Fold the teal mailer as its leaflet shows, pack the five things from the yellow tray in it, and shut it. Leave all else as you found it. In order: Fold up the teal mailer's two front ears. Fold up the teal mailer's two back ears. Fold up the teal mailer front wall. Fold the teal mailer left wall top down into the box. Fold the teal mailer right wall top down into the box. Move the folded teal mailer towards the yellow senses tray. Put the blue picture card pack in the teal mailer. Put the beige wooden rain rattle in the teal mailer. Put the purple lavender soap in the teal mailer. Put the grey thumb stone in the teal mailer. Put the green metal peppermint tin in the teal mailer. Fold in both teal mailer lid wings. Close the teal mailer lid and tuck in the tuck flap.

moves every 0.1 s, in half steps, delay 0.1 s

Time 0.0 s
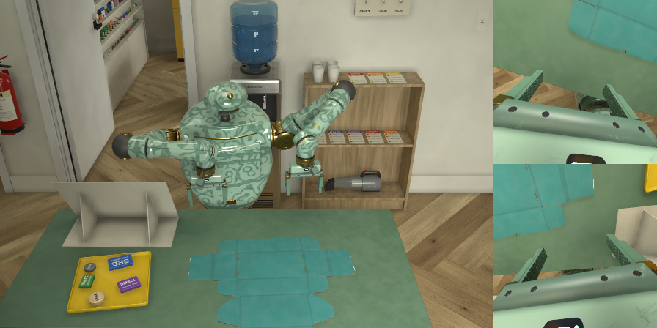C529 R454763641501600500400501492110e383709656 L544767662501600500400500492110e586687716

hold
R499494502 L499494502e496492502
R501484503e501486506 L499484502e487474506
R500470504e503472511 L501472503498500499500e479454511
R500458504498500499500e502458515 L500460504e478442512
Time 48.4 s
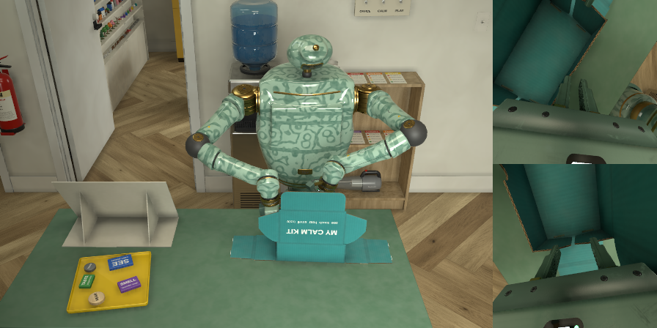C529 R516787628515599498494499400055e447715663 L554783645466594497466491594024e634699645

L641500452517428485507
L638506445517428485500
L637510440516428486507e577500551
L636514437516430486500e565506548
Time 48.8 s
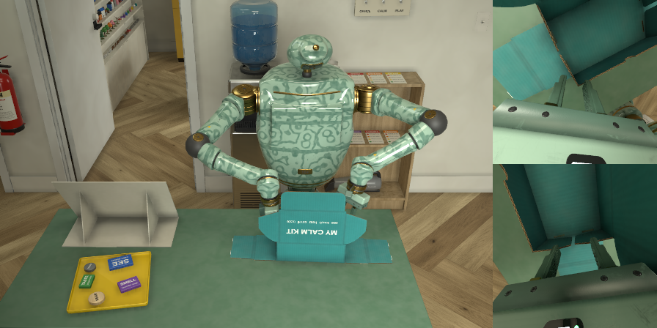C529 R516787628515599498494499400055e447715663 L582783636478597493424487564038e653694654

L634520437516432486506e550512541
L624532438514436485500e531514526
L609550446513442487500e517532515
L570578464508462491500e501552503
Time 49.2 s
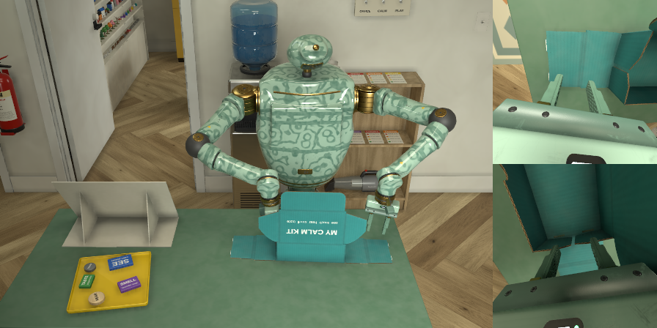C529 R516787628515599498494499400055e447715663 L609788624489599496403491521044e664696662

L532598482503482495500
L508580495
L499544497
L499524497
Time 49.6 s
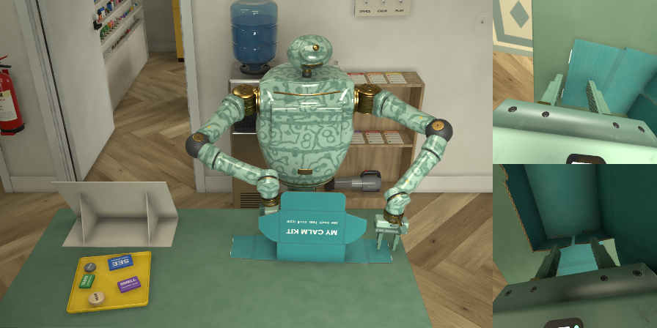C529 R516787628515599498494499400055e447715663 L615804620493600497401493508044e663707662

L499520497
L499514497
R498518496503500502500
R498518496
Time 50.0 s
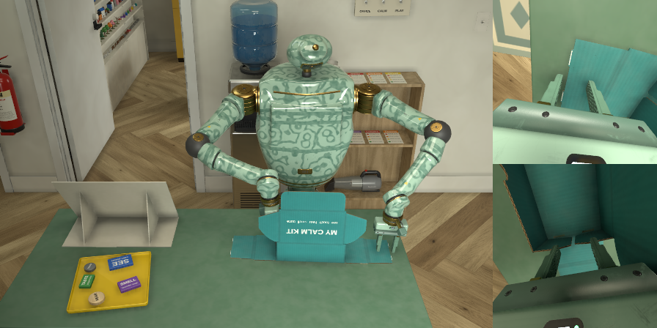C529 R516787629515599498494499400055e447715663 L615806620494600497401494508044e662708661

hold
L497512498
L488508497
L477502495
L476502497500502504500
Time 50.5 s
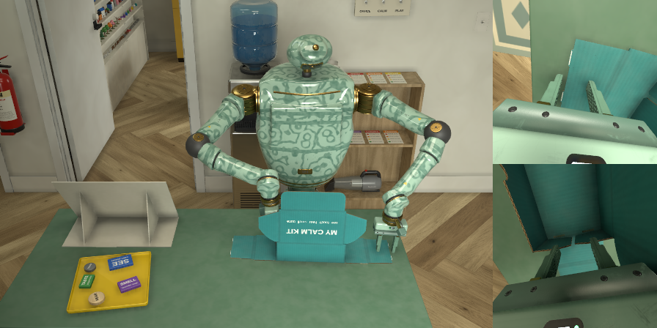C529 R516787629515599498494499400055e447715663 L615806620495600497400495508045e661708661

L483500497
L491492499
L489482498
L488468497
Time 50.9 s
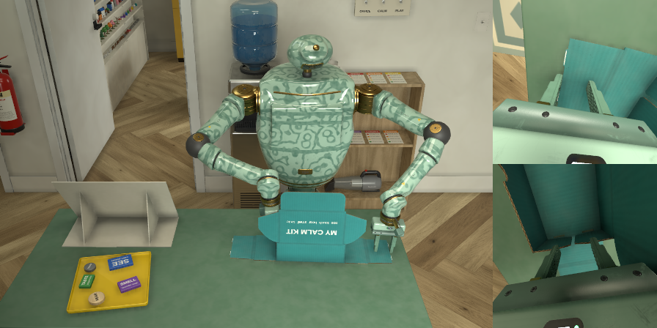C529 R516787628514599498494499400055e447715663 L613805620494600497401494509045e661707660

L482456498
L475452498500500500500
L467452500
L460456501500500496500
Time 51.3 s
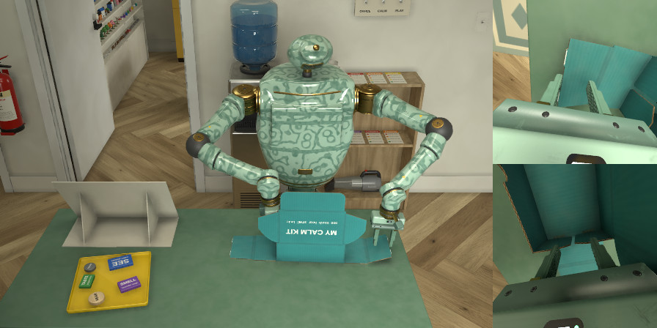C529 R516787628514599498494499400055e447714663 L611797620495600497401495509045e661702660

L458462502500500496500
L474470500500500504500
L499478497502500515500
L542486493502500523500
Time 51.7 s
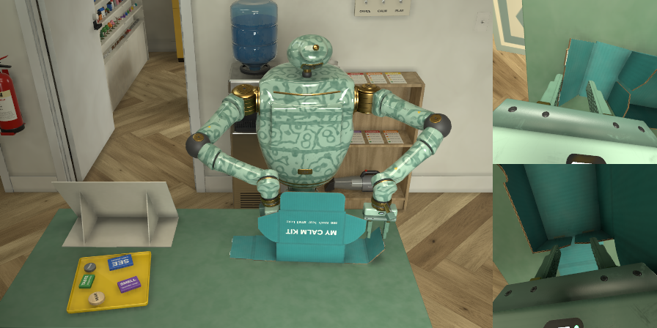C529 R516787628515599498494499400055e447715663 L605790621497600496400497509044e659699658

L572498491501500524478
L574520492499500521500
L557538496498500515460e530520535
L547548496497500512478
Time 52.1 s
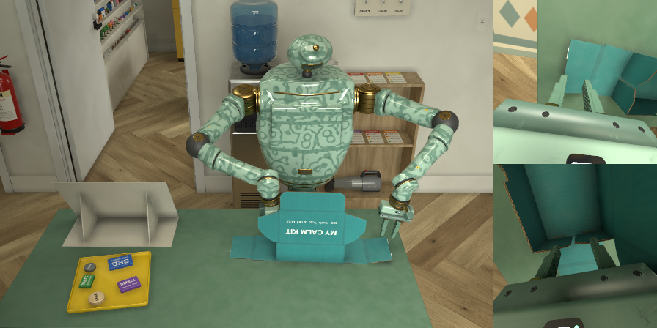C529 R516787628514599498494499400055e447715663 L617789620481598497402482509022e670702668

L540550497497498512500
L513558499497498512500
L485564502500500512500
L478544501500500507500
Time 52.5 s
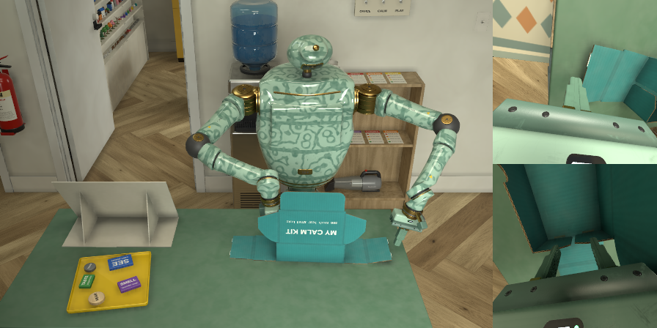C529 R516787628514599498494499400055e447715663 L623802620471596495405471509000e671710672

L488514500501500506500
L484484499501500517500
L468466501503500530500
L452458501502500534500
